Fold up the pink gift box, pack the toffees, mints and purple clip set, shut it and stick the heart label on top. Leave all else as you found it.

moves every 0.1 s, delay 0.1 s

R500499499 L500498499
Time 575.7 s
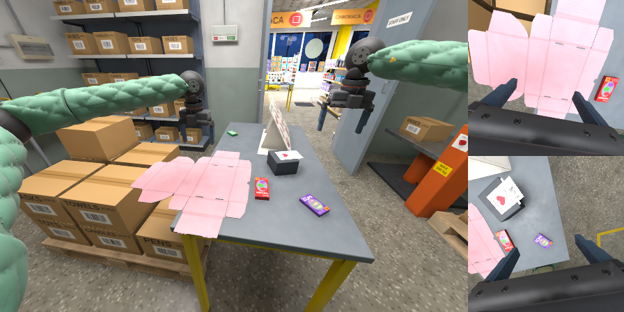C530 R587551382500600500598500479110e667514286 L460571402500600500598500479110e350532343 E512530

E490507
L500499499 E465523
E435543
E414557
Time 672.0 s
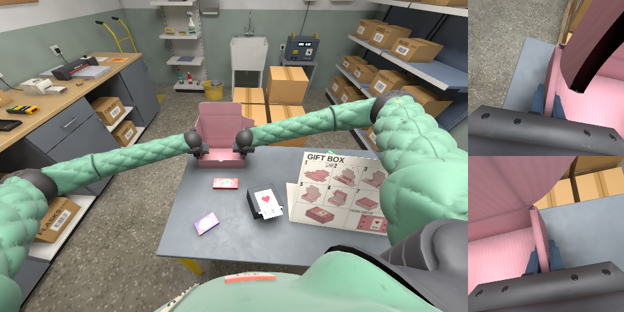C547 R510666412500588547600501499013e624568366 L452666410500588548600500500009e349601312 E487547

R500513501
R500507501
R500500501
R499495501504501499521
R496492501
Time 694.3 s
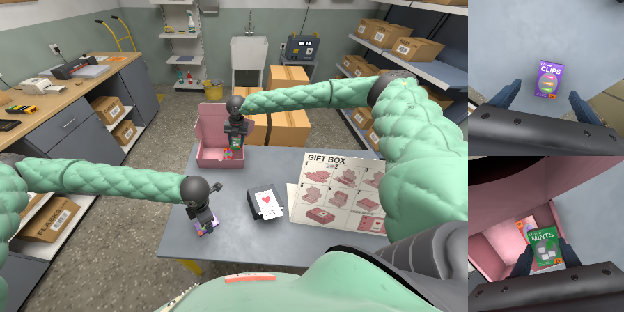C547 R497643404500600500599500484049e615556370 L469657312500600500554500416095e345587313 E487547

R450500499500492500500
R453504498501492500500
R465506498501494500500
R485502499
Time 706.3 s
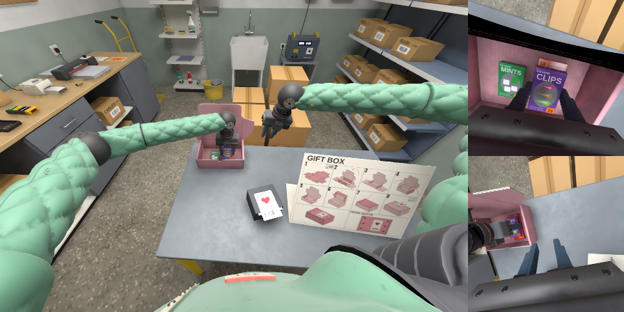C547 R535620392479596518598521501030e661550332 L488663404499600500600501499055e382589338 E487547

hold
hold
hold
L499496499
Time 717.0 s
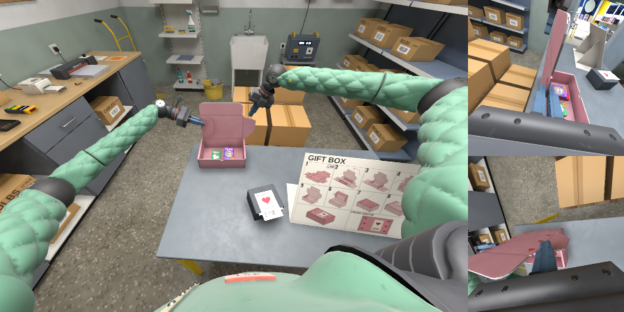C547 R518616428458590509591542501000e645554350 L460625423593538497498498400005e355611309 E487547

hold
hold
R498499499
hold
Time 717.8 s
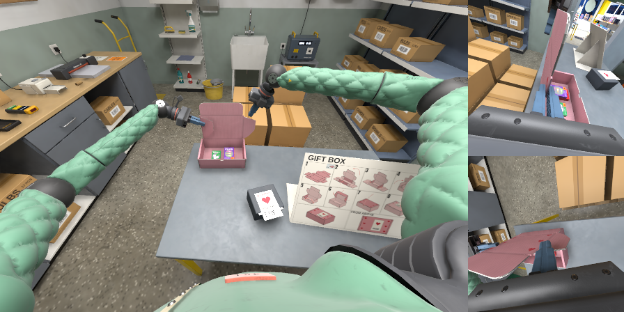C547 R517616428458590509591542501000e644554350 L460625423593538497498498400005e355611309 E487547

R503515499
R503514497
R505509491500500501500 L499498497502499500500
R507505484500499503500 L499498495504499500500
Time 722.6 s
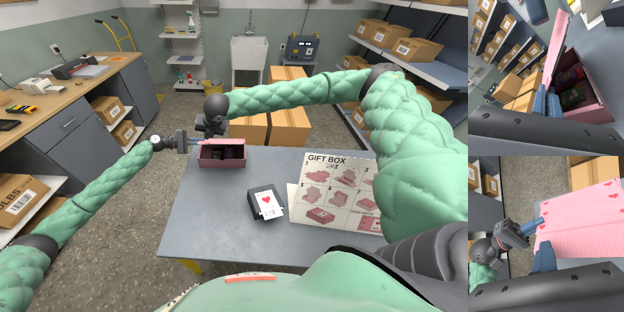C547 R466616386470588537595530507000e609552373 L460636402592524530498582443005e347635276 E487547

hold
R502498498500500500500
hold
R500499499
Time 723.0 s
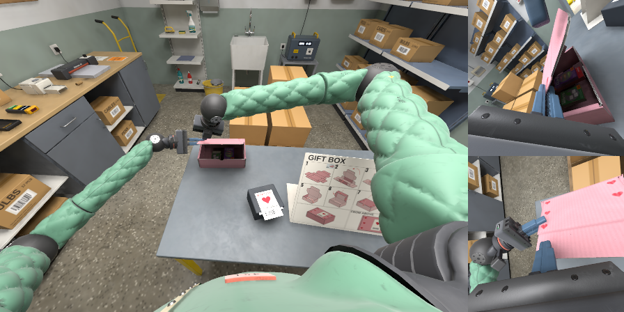C547 R465616386470588537595530507000e606553374 L460636402592524530497582443005e347636276 E487547

hold
hold
R502499499
R503499499
hold
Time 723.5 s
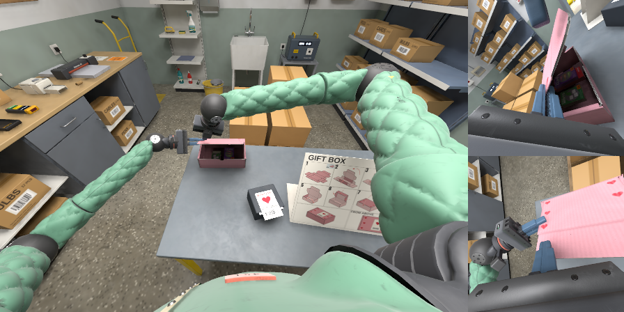C547 R465617386470588537595530507000e607553374 L460636402592524530498582443005e347636276 E487547

hold
hold
R498509492
R496520485
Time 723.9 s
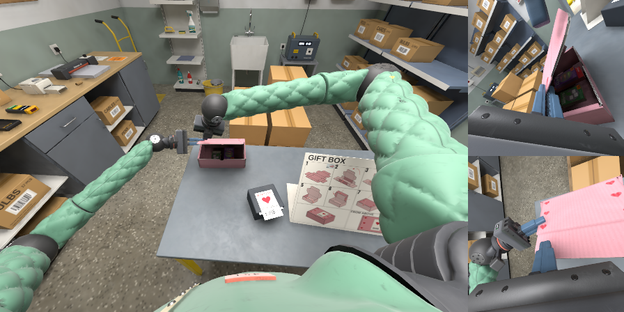C547 R466617386470588537595530507000e607553374 L460636402592524530497582443005e347636276 E487547

R496526485
R498526490
R499529491
R499530493
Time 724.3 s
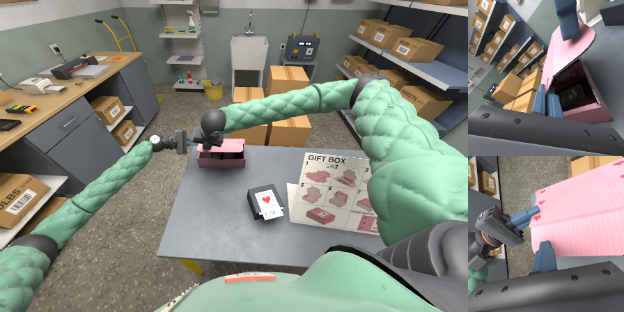C547 R464628381470588537595530507000e605559375 L460637402592524530497582443005e347636276 E487547

R500530500
R501527509e498515499
R503522517e499508499 L501495500
R504517521 L501496499500499498500
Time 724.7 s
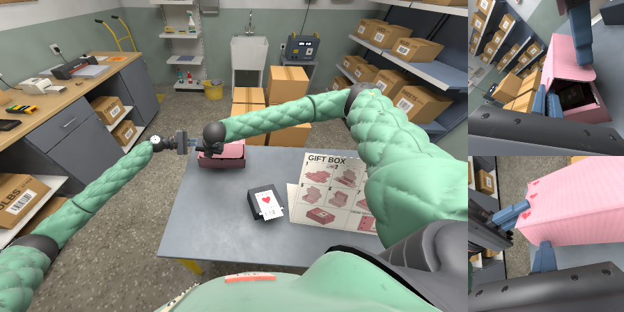C547 R464640383469588537595530507000e604567374 L460637402592524530497582443005e347636276 E487547

R504512515 L501500496504500498500
R503508506 L501504494508501499500
R502504500 L501507493510501499500
R502502499 L500507493510500499500
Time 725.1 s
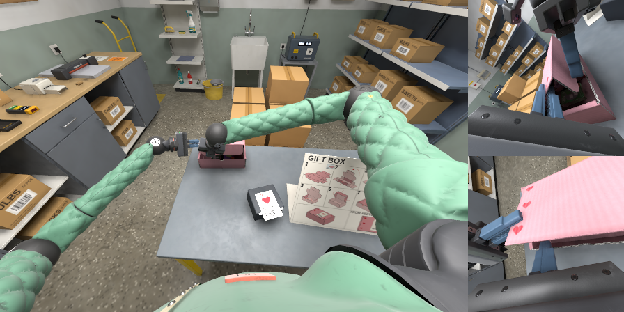C547 R465646387470588536595530507000e605569374 L460639401592521532498587450005e348638274 E487547

R502502499 L501507494509500500500e509513493
R502502499 L501507494508501500500e509512495
L501505496505501499500e509510498
L501502497e507506501
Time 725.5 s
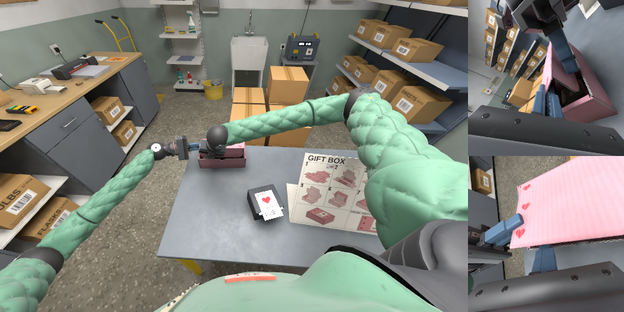C547 R466647387470588536595530507000e605570374 L460641400592516535498592462005e351643269 E487547

R501498501
L501500498500501500500
hold
R500499501 L501501497501501500500
R500500501 L501503497503501500500
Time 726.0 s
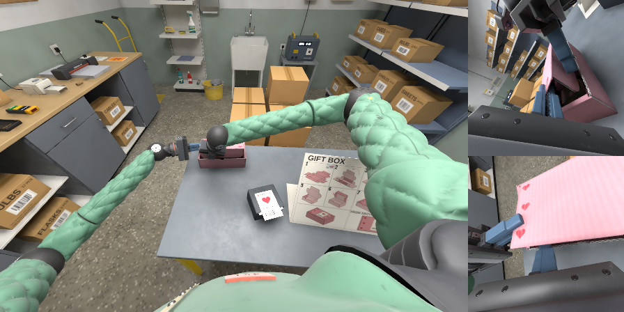C547 R466648387470588536595530507000e605570374 L460642400592516535498593463005e351644269 E487547

L501503496504501500500
R501497499 L501503496503500500500
R503491490
R507483482
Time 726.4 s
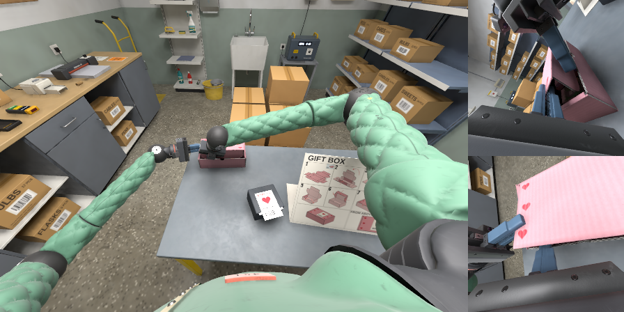C547 R466648386470588536595530507000e605570373 L460643399592514536498594467005e352646267 E487547

R518475484 L501500498500501500500
R530470491
R536468496
R535471501499500499500
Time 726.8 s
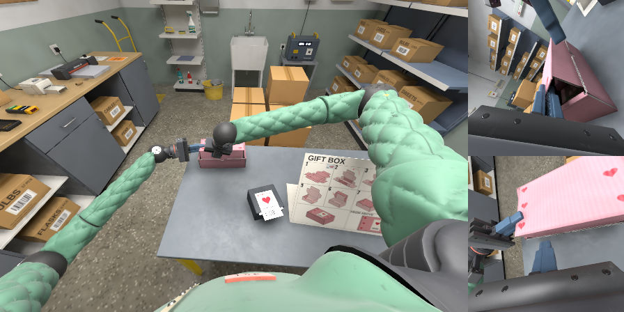C547 R475637380469588537595530507000e613566371 L460643399592514536498595467005e353646267 E487547

R524483517495500494500e514478495
R512496533490500490500 L500500499
R503506540489499489500
R500510538490499490500
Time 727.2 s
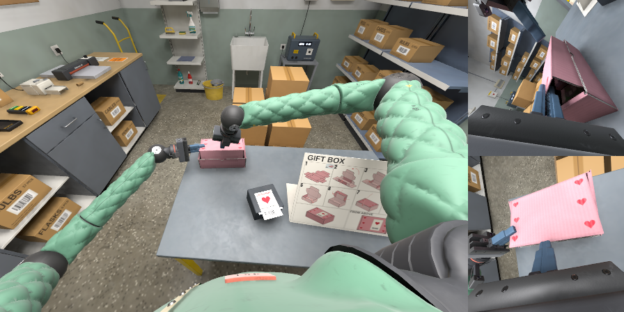C547 R484632391478593528598522505000e620557368 L460643399592514535498595467005e352647268 E487547

R499514523494500493500
R500514508498500497500 L499500498499500500520
R501509500 L496499496497498499500
L490498494495497498528
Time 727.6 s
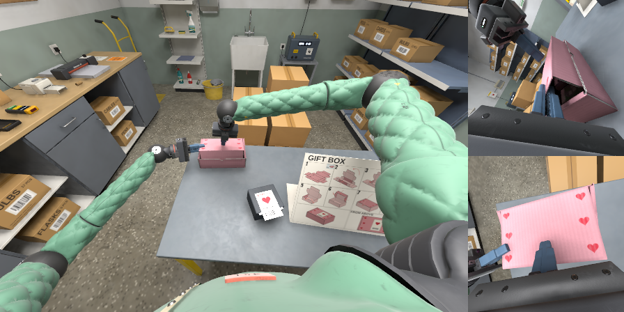C547 R484638399486597520599514504000e614557371 L460643399593514535498594467014e353646267 E487547

L480498494
L471500496e493496492
L464498498499500500500
R500500499 L462495498
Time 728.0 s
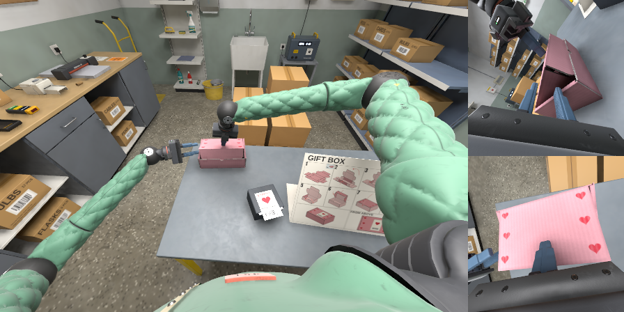C547 R484639399486597521599514504000e614557371 L450643397592514537501593463033e349645262 E487547

R500505497 L469491496
R500512495 L476488494e491493495
R500516494 L481486493e491492496
R500515495 L482486493e492493496
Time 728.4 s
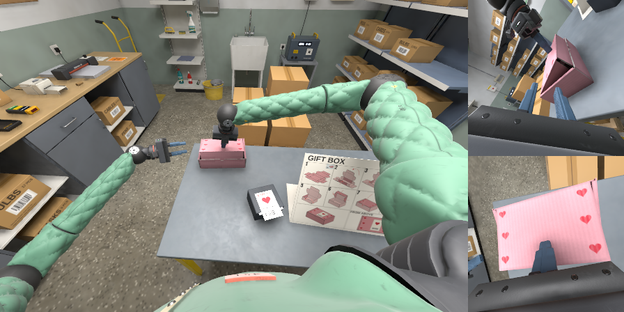C547 R484642398486597521599514504000e614559371 L437640396592514537501593462033e343642257 E487547

R500515496 L482486493e493494496
R501515496 L480485493500500500497e492494496
R501512497 L480485493e492493496
R500509498 L483486493e494494497
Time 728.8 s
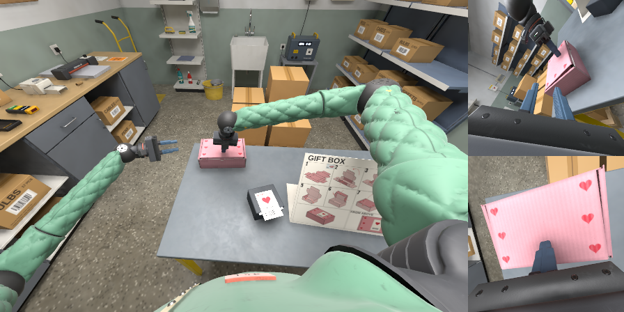C547 R484649396486597521599514504000e613562371 L428634393592514537501593462030e338638253 E487547

R500504498 L490490496e498497500
L497496498e502501504
Le504502505
hold
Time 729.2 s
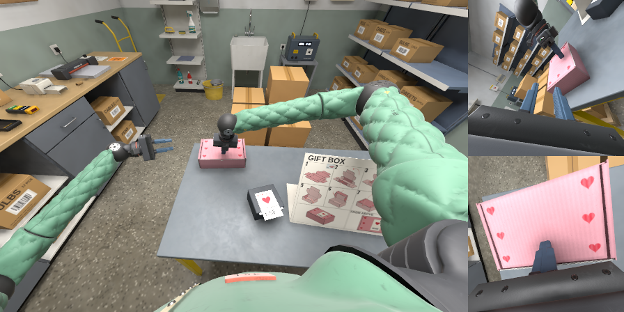C547 R484651396486597521599514504000e613564371 L424631392592514537501593462030e336635251 E487547

hold
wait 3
L502498499
hold
L502498499
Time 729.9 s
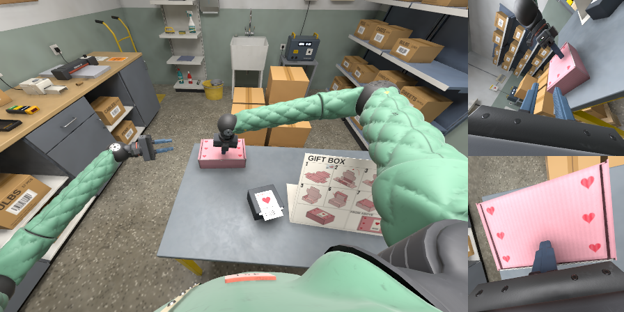C547 R484651396486597521599514504000e613564371 L425632391592514537501593462030e336636251 E487547

hold
hold
R502484500 L501490493496496498500
R504469500 L501482487491493496500
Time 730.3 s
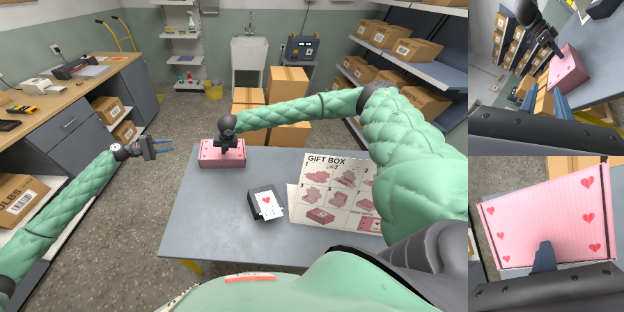C547 R484651396486597521599514504000e613564371 L425631391592514537501592461030e336635251 E487547

R511460503e509480497 L501479483488492496500
R520459507 L502480483488492496500e482479490
R527459511 L501479484488492495500e482477491
R530462512 L501480485489493496500
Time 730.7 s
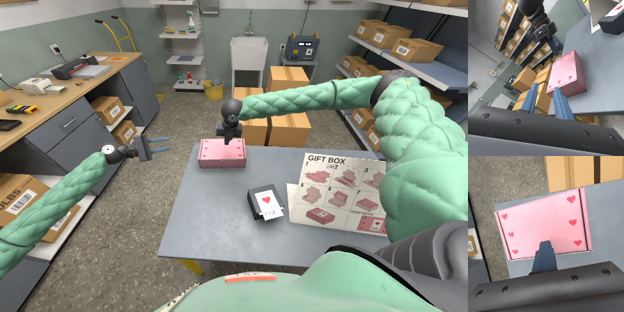C547 R490634399486597521599514504000e619555369 L425623385588516546513584447030e329628245 E487547

R520478507 L501488491494496498500
R507491503 L501495497498498499500
hold
R500500500
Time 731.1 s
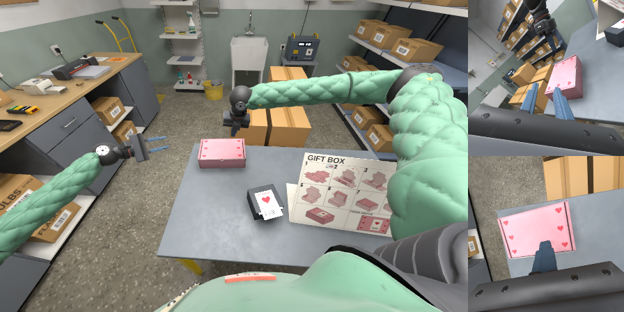C547 R496626402486597521599514504000e626550365 L425619382585517550519578441030e323620242 E487547

hold
hold
hold
R502498498 L502498498
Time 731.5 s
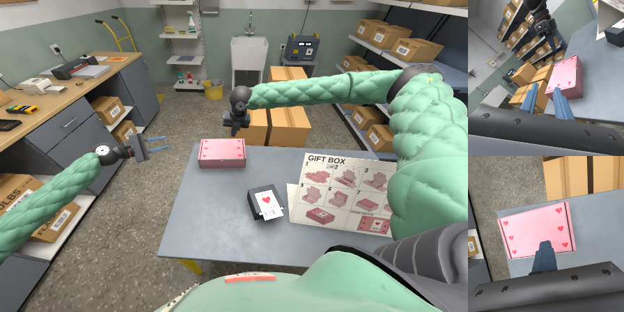C547 R496626402486597521599514504000e626550365 L425619382585517549519579441030e323620241 E487547

hold
hold
hold
B497501500
B487504500
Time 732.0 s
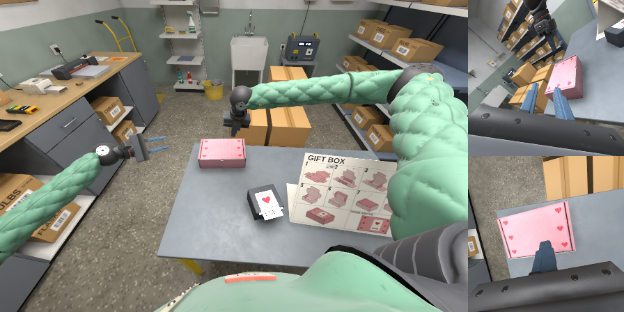C547 R497626401486597521599514504000e626550365 L425619382585517549519579441030e323620241 E487547

B474508500
B462512500
B451516500
B445518500
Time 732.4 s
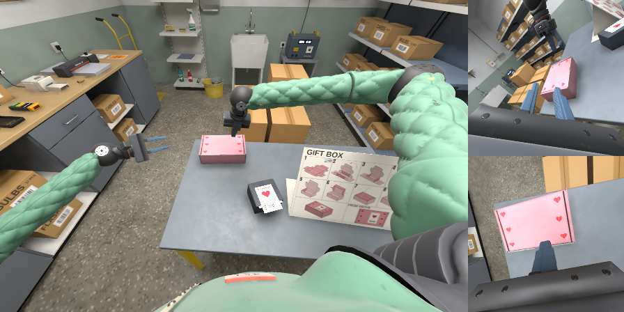C548 R497626400486597520599514504000e627550362 L425619380585517549519578441030e322620238 E487547

B443518500
L499501503 B445517500
R500502503 B451515500
B459513500
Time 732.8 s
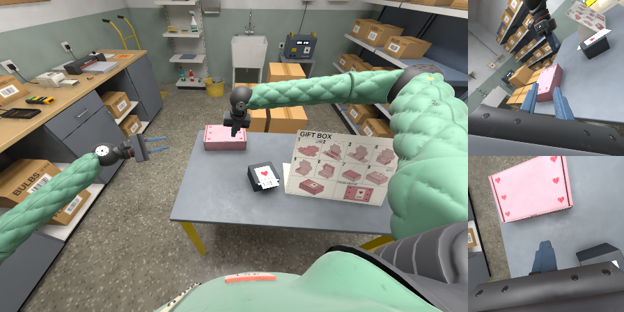C547 R497625402486597521599514504000e627550366 L425618382585516549519579441030e323621243 E487547

B470509500
B485505500
hold
hold
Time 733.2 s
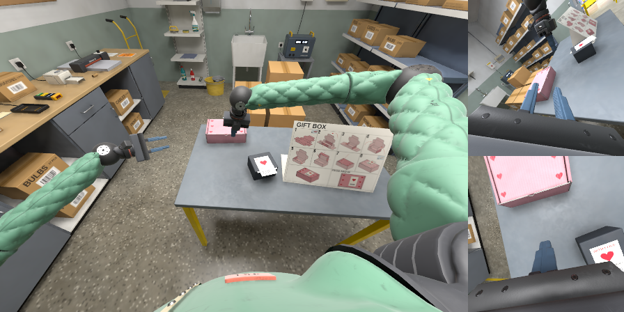C547 R496625403486597521599514504000e626551367 L425618383585516549519579441030e323621244 E487547

hold
hold
hold
hold
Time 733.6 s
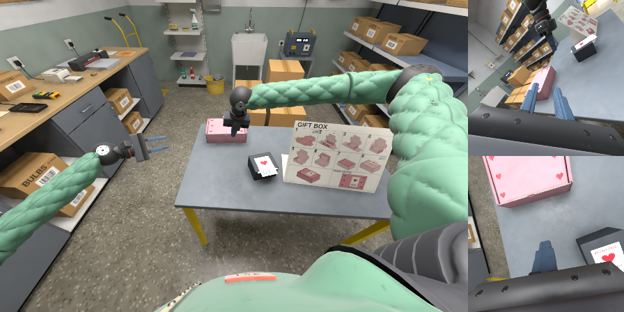C547 R496626401486597520599514504000e626550364 L425619381585517549519578441030e323620240 E487547

hold
hold
hold
R501497499 L502496499
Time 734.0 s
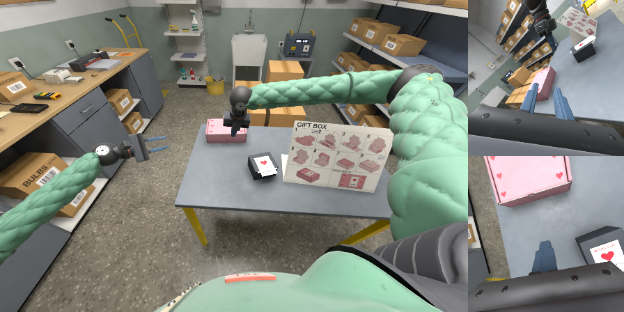C547 R496626402486597521599514504000e626550365 L425619382585517549519579441030e323620241 E487547

R501488498 L507483497500499501500
R502480500 L514473496500498502504
R506481506499500501500 L527479494499496504500
R509486513498500502510 L540492491498494506507
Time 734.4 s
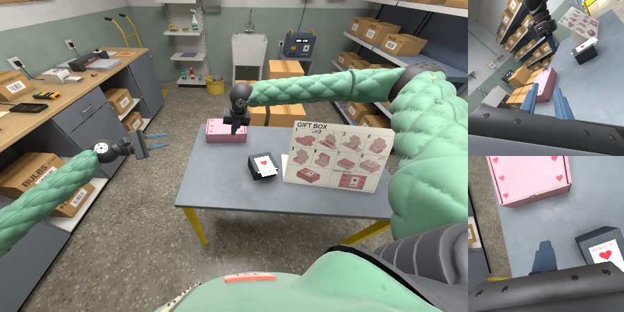C547 R497622402486597521599514504000e627549364 L428613381584518551519579441031e321617243 E487547

R511492517497499503507 L542498491498493506500e494474527
R512497518497499503500 L538499492498494505500e497480527
R511499517497500502503 L535499492498495504503e509506523
R511499518497500502500 L539499490498494505500e525540520
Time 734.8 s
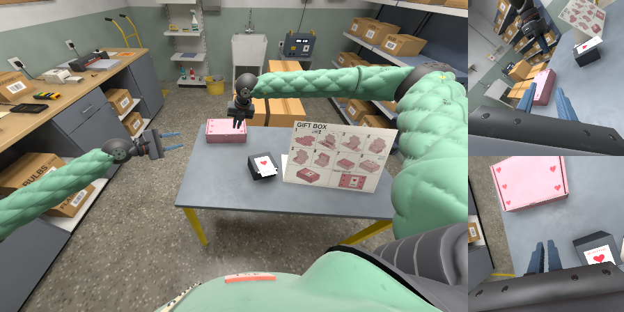C547 R500618409482597517598517504004e630549362 L444611378578526558518578441038e318606252 E487547

R513498522496499503503 L545499489498493506503e537554523
R515498524496499504500 L548498489498492507500
R515498525496499504503 L549498490498491507503
R516500525496499503500 L551499489498491507500
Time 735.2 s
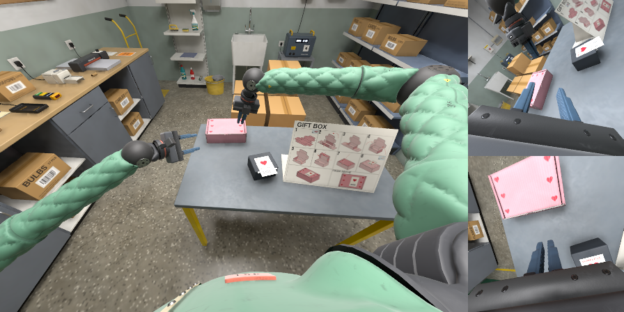C547 R506618418478597511598522504008e633550360 L463611374569534564517578440044e331624261 E487547

R515499525496500503500 L550498490498491507504
R514498525496500503500 L549498489498492507500
R513498524496499503504 L548499488498492507503
R513498524496499504500e493505505 L549499488498492507500
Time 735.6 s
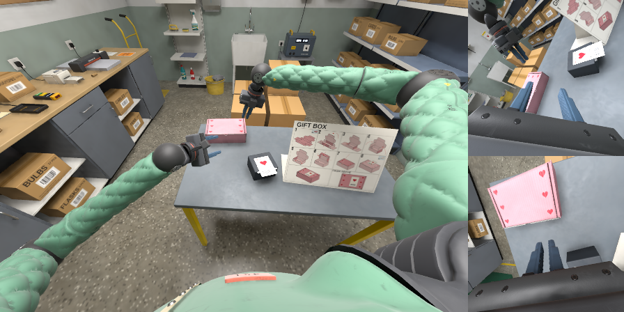C547 R512618429473596504596527503011e633552359 L484611369557543571517578439051e353642277 E487547

R514498524496499504503 L548498489498492507503
R514498525496499503500 L548499488497492507500
R513499525496499503500 L549500488497492506503
R513498524496500503500 L548502489498492506500
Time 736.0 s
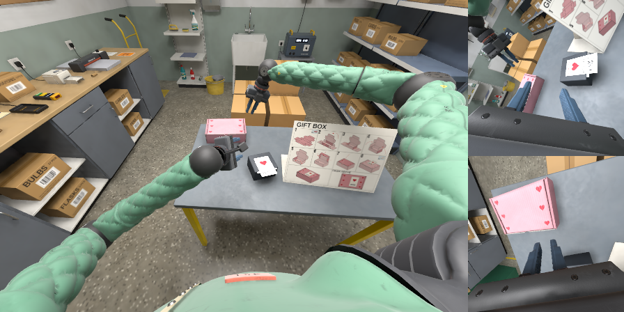C547 R518619441468595497595532503018e632554360 L505611365543551575516577439057e380650294 E487547

R514498524496500503505 L548504488498492507503
R514499524496499503500 L545511488498492507500
R513500524496499503500 L541520489498493506500
R511505522497500503500 L529532492498495504500
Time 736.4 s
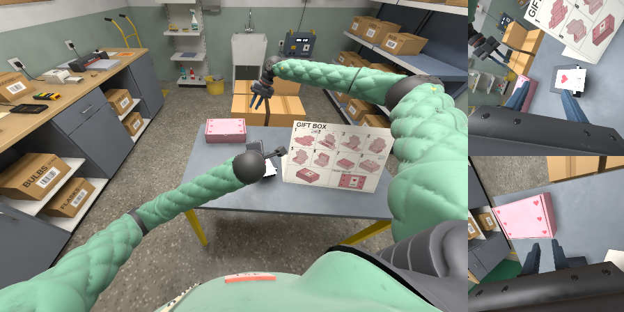C547 R524619452463592490593537501023e628557362 L526614360528556578516577438063e408653306 E487547

R510512519497500502500 L515543495499497502500
R506520513498500501500 L505549497
R501524504e486513508 L500545499
R500518499 L499530498
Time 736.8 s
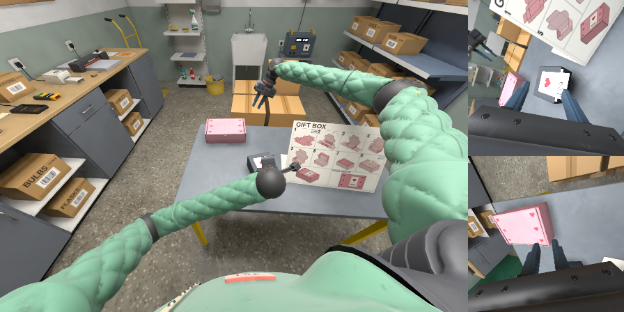C547 R528624461460590485591541500023e623561365 L535632358521559578516577438063e413659300 E487547

R500506499 L500512498
hold
hold
hold
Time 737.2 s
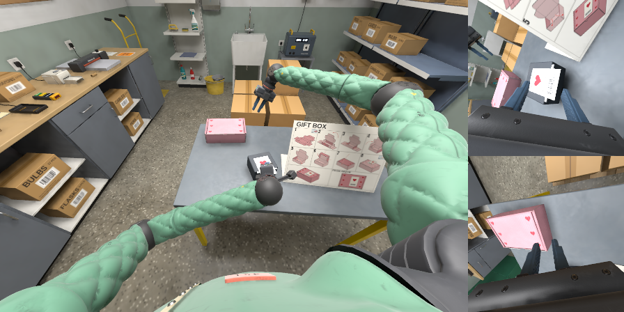C547 R529629461460590485591541500023e623562365 L535641358521559578516577438063e411661296 E487547

hold
hold
R497497499 L497498499
hold
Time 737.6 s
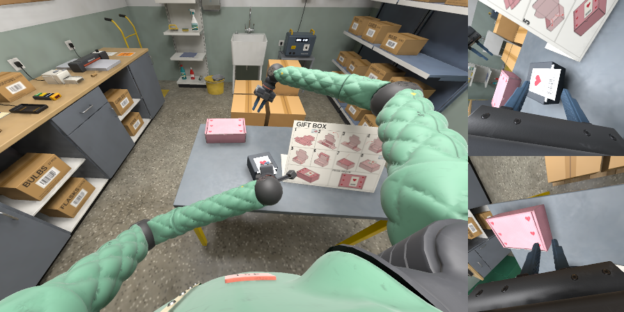C547 R529630461460590485591541500023e623562365 L535640358521559578516577438063e411661296 E487547

L498499499
R499498498
hold
hold
L503506507
